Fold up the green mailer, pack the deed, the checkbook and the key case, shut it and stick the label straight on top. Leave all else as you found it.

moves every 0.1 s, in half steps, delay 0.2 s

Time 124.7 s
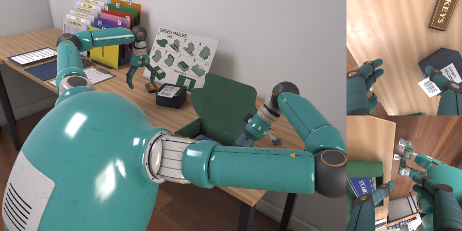C531 R542649436448586500455473415036t500473646i512526646m488526646e573605362 L460656582500600501590500545089t500554646i512447647m488447647e391600550

B523523471
B516517479
B507508490
hold
hold
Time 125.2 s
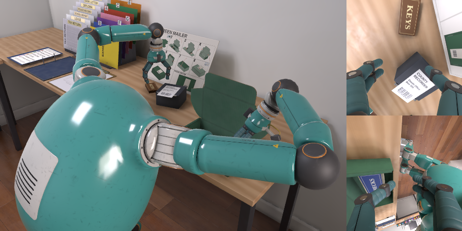C531 R544649443448586505446472420036t500473646i512526646m488526646e566605366 L477657597500600500594500535089t500554646i512447647m488447647e405600573

hold
hold
hold
hold
L487500540500502500500t500499500i500502500m500503500
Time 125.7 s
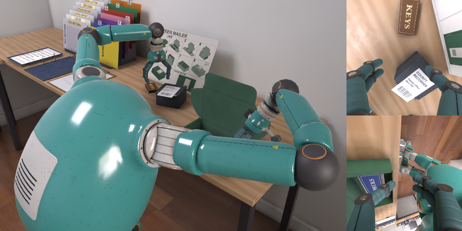C531 R544649443448586505446472420036t500473646i512526646m488526646e566605366 L477656596500600500594500535089t500554646i512447647m488447647e406600573

L475500582500504500500t500491500i500510500m500505500
L469502599500506500500i500504500m500505500
L470504595500506500500t500498500i500504500m500505500
L475524582500506502500t500501500i500504500m500505500
L482542563t500501500
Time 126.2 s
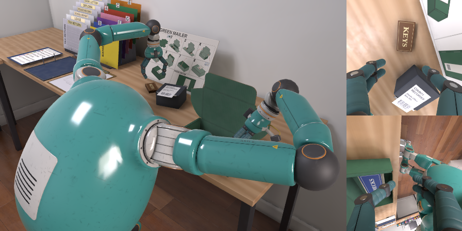C531 R544649443448586505446472420036t500473646i512526646m488526646e566605366 L472656610500600500594500533078t500547646i512453647m488451647e407602574

L491534536502502500500t500498500
Lt500500499i500500499
L498500500t500496500i500503500m500504500
Lt500498500i500501500m500501500
L500506500t500496500i500503500m500503500
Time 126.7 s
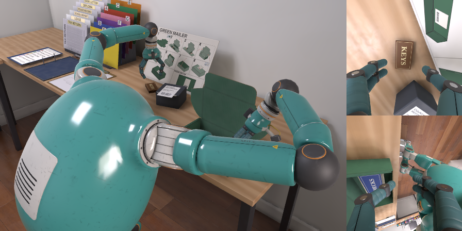C531 R544649443448586505446472420036t500473646i512526646m488526646e566605366 L468663624500600500595500530074t500547645i512456646m488456647e412605575

L499532504t500499500i500499500m500499500
L497560508500502500500
L497574508
L501572506
L500554502
